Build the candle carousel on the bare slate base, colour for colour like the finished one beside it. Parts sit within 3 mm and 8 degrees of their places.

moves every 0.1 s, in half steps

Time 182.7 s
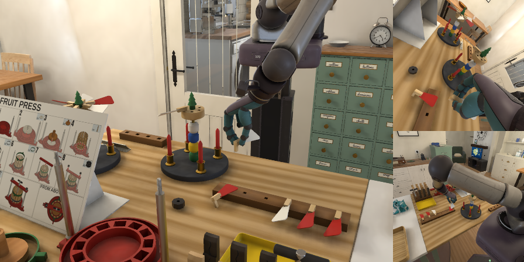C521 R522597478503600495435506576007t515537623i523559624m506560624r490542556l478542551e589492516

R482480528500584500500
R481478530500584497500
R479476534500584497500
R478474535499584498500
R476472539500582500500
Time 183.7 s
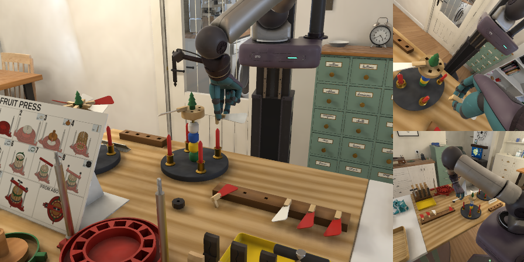C521 R510583497497600494544507590007t515537623i523559624m506560624r490542556l478542551e567487514

R438434596
R441442594502508499500
R450460577e482476513
R466478556
R481490530
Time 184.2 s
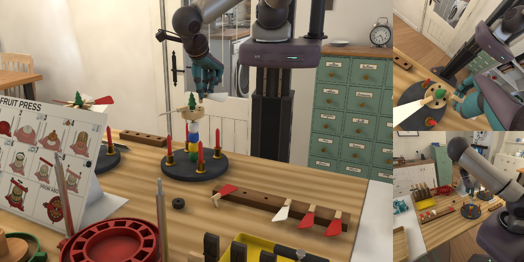C521 R499574513497600495550506587007t515537623i523559624m506560624r490542556l478542551e562479518

R492496515
hold
hold
hold
R500506503
R500512503
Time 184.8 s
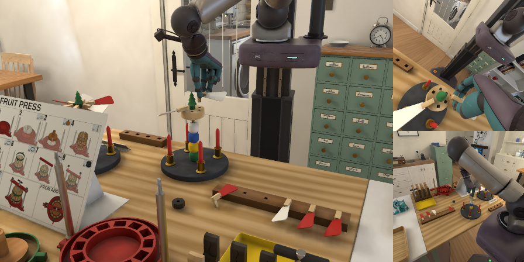C521 R499574513497600495549506587007t515537623i523559624m506560624r490542556l478542551e561479518

R500512503
hold
hold
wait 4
R497502500502504499500
R496504498503506497500
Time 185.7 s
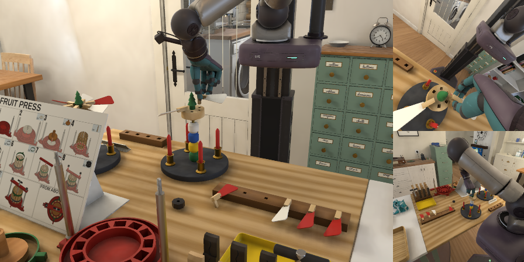C521 R499575513497600495550506587007t515537623i523559624m506560624r490542556l478542551e561480518

R492508494506512492500
R492512491506514489500
R491512492506514489500
R493512495506510492500
R496512498503506495500
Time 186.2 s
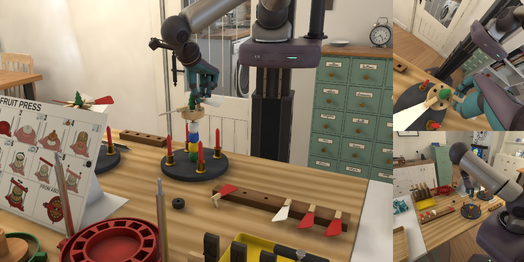C521 R497578512503600500557498582007t515537623i523559624m506560624r490542556l478542551e554485516

R500514500
R500514503
R500512503
hold
hold
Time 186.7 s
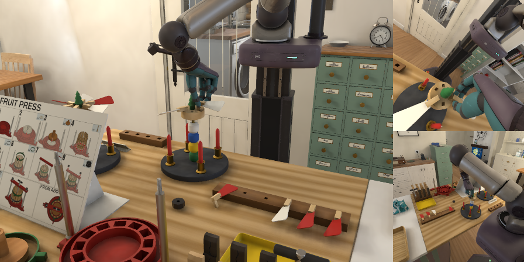C521 R497580512504600501558497581007t515537623i523559624m506560624r490542556l478542551e553487515

hold
R500496503
R500488503
R500484503
R500482503t501512496i500493498m500495499r500501500
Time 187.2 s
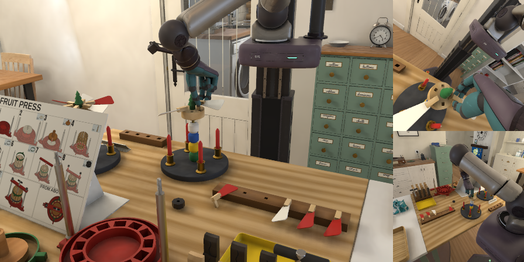C521 R497579512504600500558497581007t515537623i523559624m506560624r490542556l478542551e553486515

hold
hold
hold
hold
Rm500494497
hold
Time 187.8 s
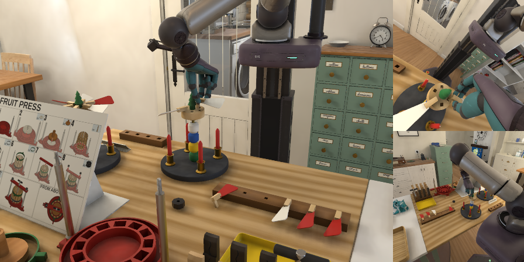C521 R497578512504600500558497581007t515537623i524559624m506560625r490543556l478542551e553485516

hold
R501502502503502500500
R503504503504506502500
R503510503
R503512503503504503500
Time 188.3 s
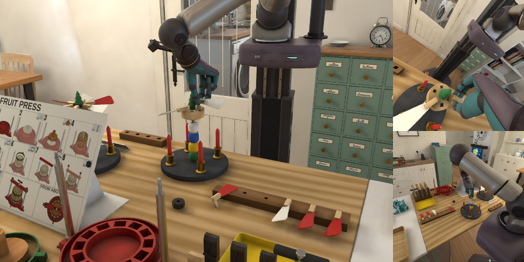C521 R498578512504600502560496580007t515537623i524559624m507560625r490543556l478542551e553486515

R503514503
R501514502
hold
hold
R500500503
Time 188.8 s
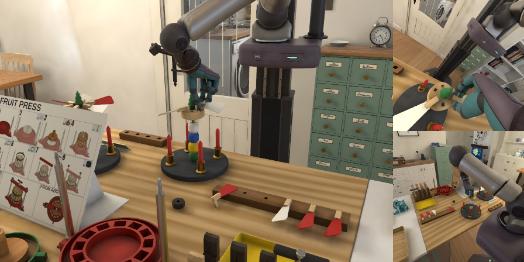C521 R498581512503600503560496580007t515537623i524559624m507560625r490543556l478542551e553488515

Rt502513496
hold
hold
R500502503500498500500
R501508504500494500500
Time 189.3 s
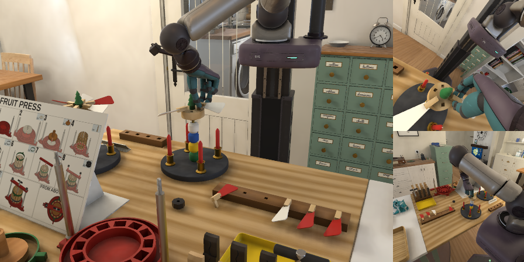C521 R498581512503600503560496580007t515537624i524559624m507560625r490543556l478542551e553488515

R502512506500490500500
R502514506500488500500
R502512506500490500500
R501510504500492500500t502510497i499495498m499495498
Rt501503499i500498499m500498499
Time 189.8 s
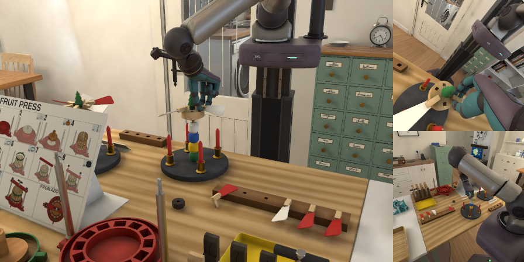C521 R498584512502600503555496584007t515537624i524559624m506560625r490543556l478542551e555489514

Rt500499500i500501500m500501500
R500502503500498500500t500497500i500503500m500503500
Rt500495500i500505500m500505500
hold
Rm500502500
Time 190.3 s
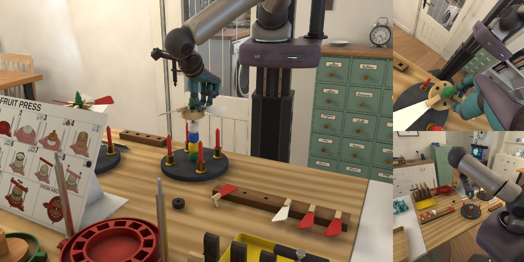C521 R498584512502600503553496584013t515534623i524562624m506564625r490543556l478542551e555489514

Rt500496501
Ri500502501
Rt500496501
hold
hold
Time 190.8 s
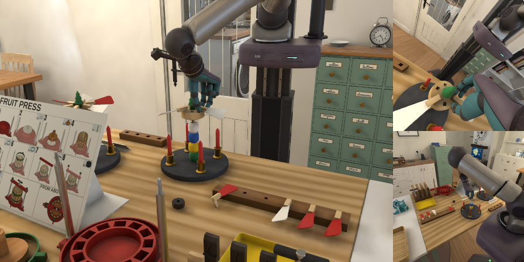C521 R498584512502600503553496585018t515532624i524564625m506565625r490543556l478542551e555489514

R500486503
R498470501t500493500i500504500m500502500r500499502l500499501
R500454494497494500500t500495500i500502500r500500504l501497503
R502448487494486502500t500497500r500499504l500499504
R503454473490474504500r500497504l500499503
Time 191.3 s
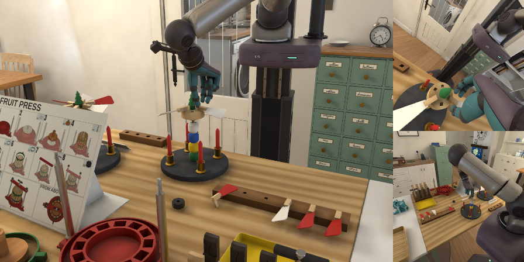C521 R498578511502600502551497586026t515526624i524567625m506567625r490543559l478540553e557485515

R504466462485466505500r500497504l501499506
R505478454484458506500r500499504
R504486449481456506500r500501503
R504494449480454504500r500500502
R502496451481456503500r500500502
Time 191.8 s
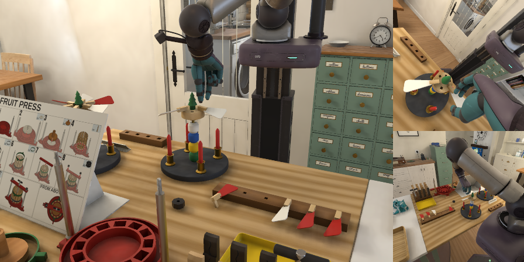C521 R499573501500600490524510597026t515526624i524567625m506567625r490540565l479539559e564479518

R502500451480456501500
R502500451480456501500
R502502451479454500500
R502504451480454499500
R499508450480456496500
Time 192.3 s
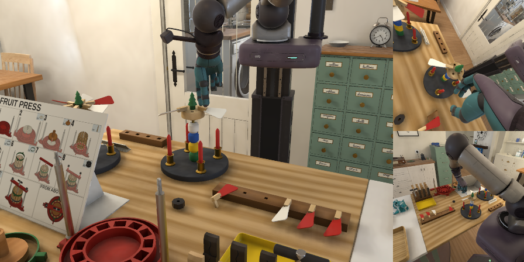C521 R500573490505597477492524597026t515526624i524567625m506567625r490540566l479539559e567476520

R499510450480456496500e497496503
R499514450481456493500e492500499
R499520450481456493500
R498528449482456492500
R498540449482456492500
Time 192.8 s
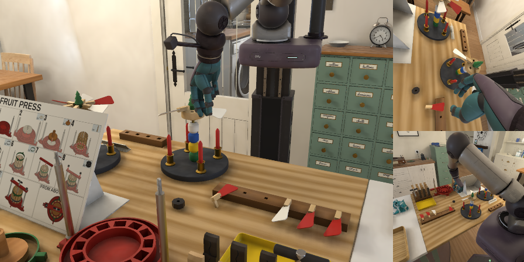C521 R501577478519593468463537585026t515526624i524567625m506567625r490540566l479539559e565475520

R498554449484456490500
R498568449484456487500
R499592450485458486500
R499612456487462488500
R500630466489470491500
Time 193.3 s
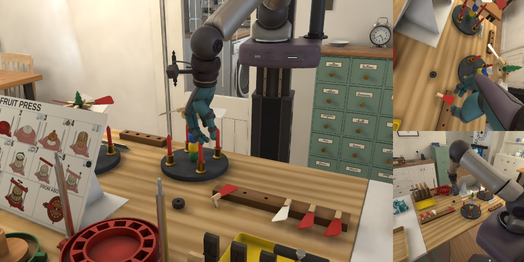C521 R502593467537587467443550566026t515526624i524567625m506567625r490540566l479539559e555484516

R500634476492478494500
R500622487495488497500
R500602494497494497500
R500570500
R498544501
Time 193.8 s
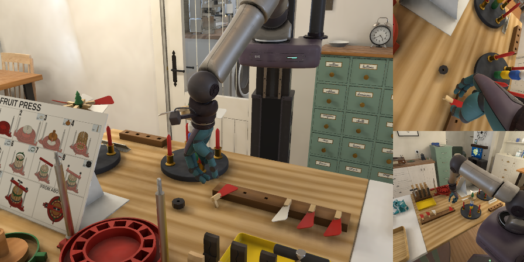C521 R502617463544584468439554558026t515526624i524567625m506567625r490540566l479539559e547500511

R498520501498500501500
hold
hold
hold
hold
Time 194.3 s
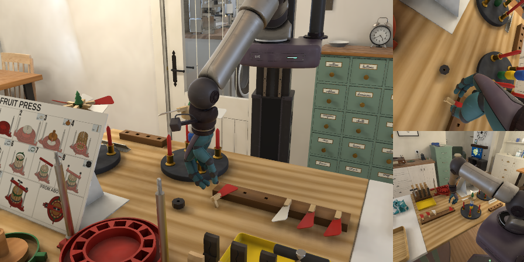C521 R502620463543584468438554557026t515526624i524567625m506567625r490540566l479539559e547502511

R504508499501500502500
R510516496504500502500
R513524494
R512526492
R510530494
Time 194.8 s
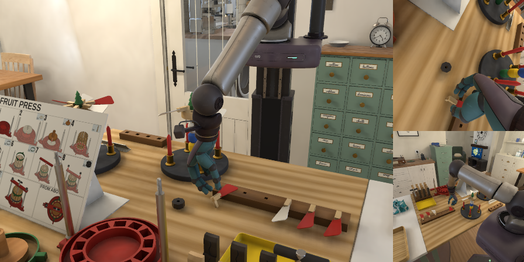C521 R504624462543585470438552559026t515526624i524567625m506567625r490540566l479539559e548505510

R510530494
R509524495
R506518498
R504510499
hold
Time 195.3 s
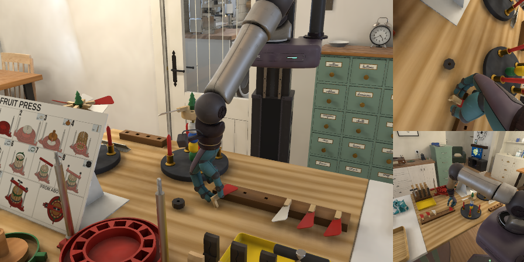C521 R505628460543585470438552558026t515526624i524567625m506567625r490540566l479539559e548510509

hold
hold
Rt500504500i500496500m500496500
hold
Rt500504500m500496500
Rt500504500i500496500m500496500
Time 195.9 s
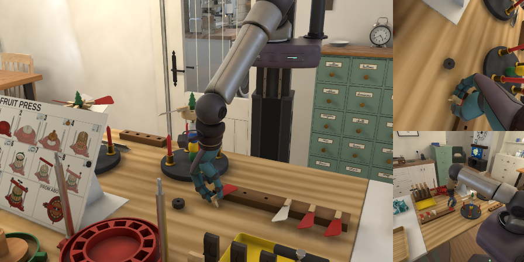C521 R505629461543585470438552558018t515530624i524563625m506563625r490540566l479539559e548510509

Ri500496500m500496500
Rt500503500i500496500m500496500
Rt500503500i500496500m500496500
Rt500504500i500496500m500496500
Rt500499500i500496500m500495500
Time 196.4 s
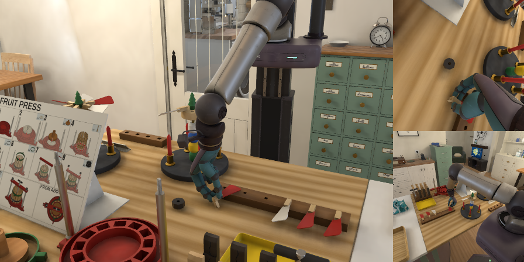C521 R505629461543585470438552558010t515533625i524558625m506558625r490540566l479539559e548510509

Rt500503499i499499499m500499499
Rt501511497i499497499m500497498r500500498l500501498
Rt502518494i498495498m499496497r500500497l500500497
Rt502517494i498493497m499494497
Rt501516495i498490497m499493497r500500497l501500497
